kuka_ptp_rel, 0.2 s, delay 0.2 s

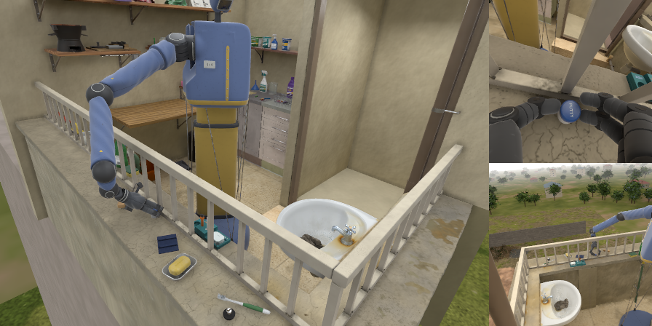R joints 66 40 -99 58 -71 42 56, 726 -315 849, -36 63 -69, 72 66 22, 28, tips 0 -27 159, 15 24 160, -15 24 160. Torso joints 934. Base. Camera 1935 -68 1693, -89 12 -43, 11 99 5

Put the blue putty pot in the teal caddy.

GRIP(10.6)
SET_thumb({thumb_x 0.0, thumb_y 2.2, thumb_z 0.2})
SET_index({index_x 0.0, index_y -1.3, index_z -0.1})
SET_middle({middle_x 0.0, middle_y -1.4, middle_z 0.5})
